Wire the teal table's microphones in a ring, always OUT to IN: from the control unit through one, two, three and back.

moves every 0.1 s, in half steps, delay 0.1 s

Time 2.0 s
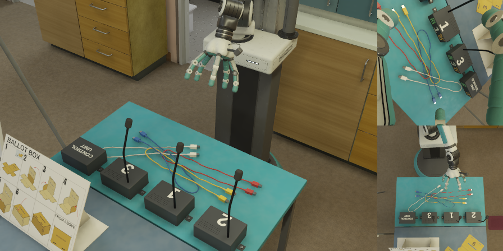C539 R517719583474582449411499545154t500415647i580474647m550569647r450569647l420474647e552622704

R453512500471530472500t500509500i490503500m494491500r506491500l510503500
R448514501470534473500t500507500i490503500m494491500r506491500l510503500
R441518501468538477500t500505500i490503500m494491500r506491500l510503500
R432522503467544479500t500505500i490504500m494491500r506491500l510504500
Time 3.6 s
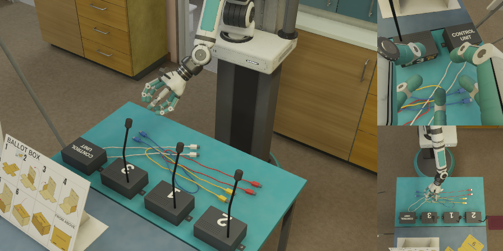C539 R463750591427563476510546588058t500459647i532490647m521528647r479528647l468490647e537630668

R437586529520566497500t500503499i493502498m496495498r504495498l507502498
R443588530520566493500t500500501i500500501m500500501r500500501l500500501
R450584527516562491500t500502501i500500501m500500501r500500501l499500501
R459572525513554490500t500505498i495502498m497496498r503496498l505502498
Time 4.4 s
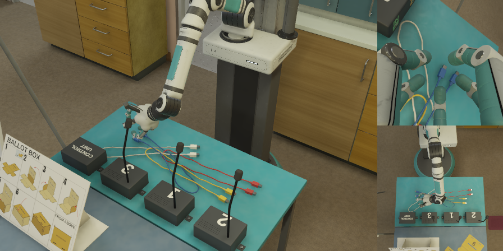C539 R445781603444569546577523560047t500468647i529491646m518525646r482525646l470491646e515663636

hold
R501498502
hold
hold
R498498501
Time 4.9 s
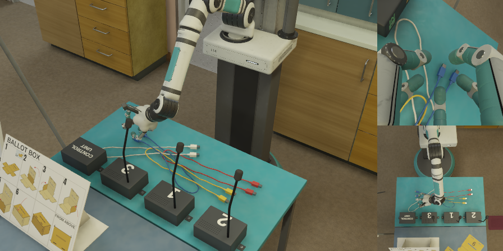C539 R444782603445569547578522558047t500468647i530490647m519525646r481525646l470490647e514665635

R498496504
R498496504
hold
hold
R502514513
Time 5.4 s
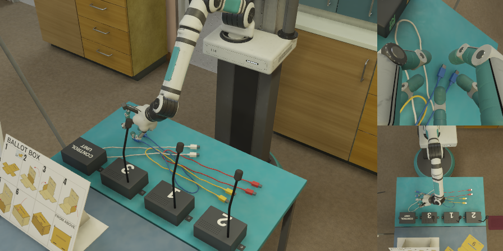C539 R444781603445569547578522558047t500468647i530490647m519525646r481525646l470490647e514664636

R505534526500498500500
R506550538500494500500
R508560544498494501500
R508558541498496501500
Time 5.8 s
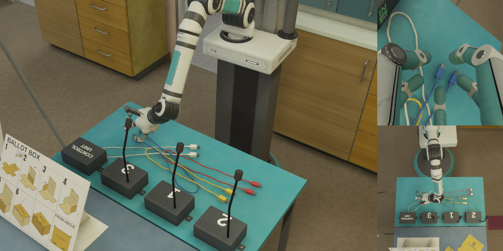C539 R445792610444569545576522561048t500468647i530490647m519525646r481525646l470490647e512667635

R506550535500496500500
R504538529
R504526522499498498500
R502512513
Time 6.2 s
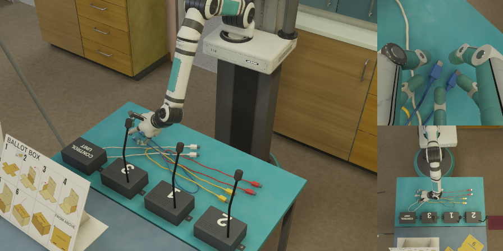C539 R446800616443569544575522562048t500468647i530490647m519525646r481525646l470490647e510670634

R502504506
hold
hold
R500498503
R496500505
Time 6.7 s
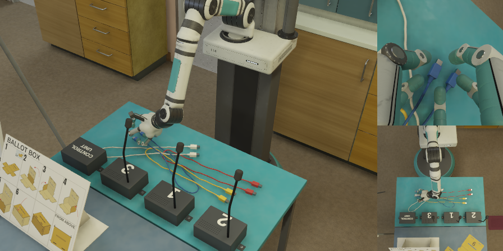C539 R447802617443570544575522563048t500468647i530490647m519525646r481525646l470490647e510670634

R496504508
R494506509
R494506509
R493506508
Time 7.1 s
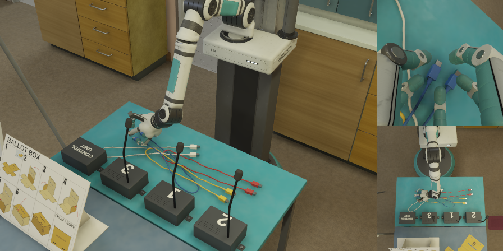C539 R446803618443570544575522563048t500468647i530490647m519525646r481525646l470490647e509671634

R493506508
R494506509
R496506508
R496508508501500502500
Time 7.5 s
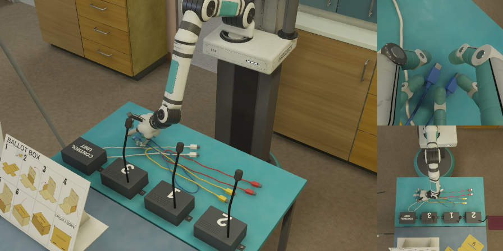C539 R445804619443570544575522562048t500468647i530490647m519525646r481525646l470490647e508672634

R496508508
R496508508
R498508507
R498508507
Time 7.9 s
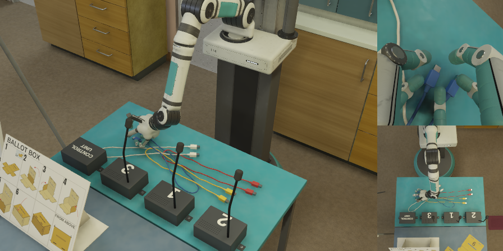C539 R444806620442569544575522563048t500468647i530490647m519525646r481525646l470490647e507674634

R498508507
R499508506
R499506506
R501504504
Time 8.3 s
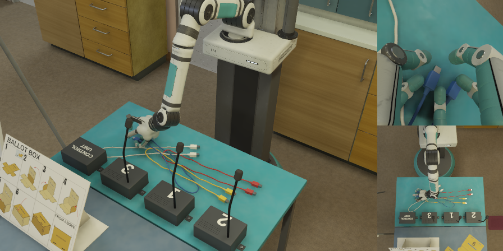C539 R443809621443569544575522563048t500468647i530490647m519525646r481525646l470490647e506675634

R500504503
R500504503
R501504504
R499504506
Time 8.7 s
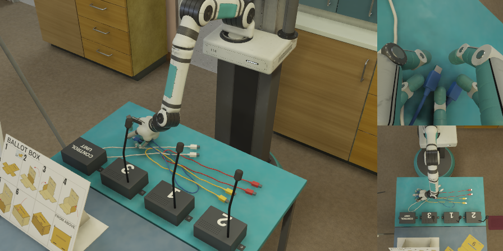C539 R443809621442569544575523563047t500468647i530490647m519525646r481526646l470490646e506676634

R499506506
R500498503500500500500
Rr499501501
Rl497502501
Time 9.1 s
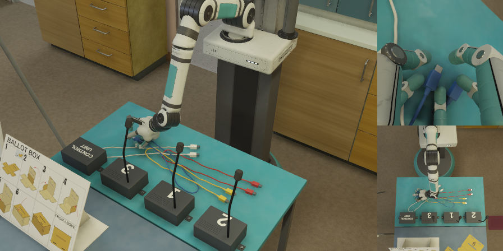C539 R444810621442569543575523563047t500468647i530490647m519525646r482525646l471489646e506676634

hold
hold
hold
hold
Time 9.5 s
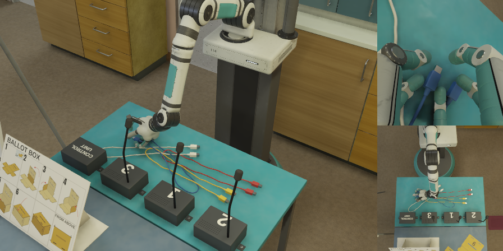C539 R443809621442569543575523562048t500468647i530490647m519525646r481526647l470490647e506676634

R496502505494500489500
R495502506487502480500
R494502509485502476500l497502500
R495504506483500478500
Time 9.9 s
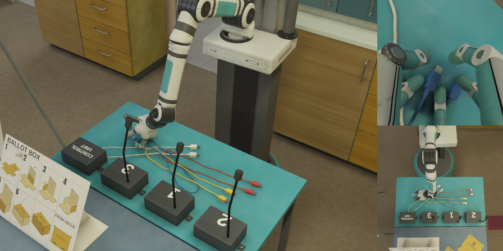C539 R443810622450577539577519560048t500468647i530490647m519526646r481526647l470490647e504673636

R496504505488500484500
R498504504r499500500
Rl497500501
R501506502
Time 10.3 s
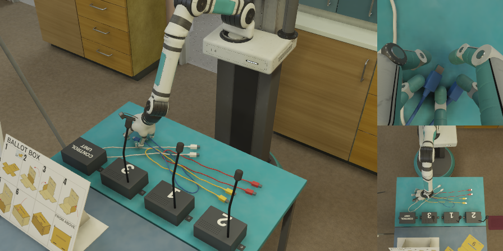C539 R442811622457584534579516559047t500468647i530490647m519526646r483525646l471491646e501670640

R500506503l496500502
R500498503500500500500r497501501
Rr496501501l494499502
Rl494499502
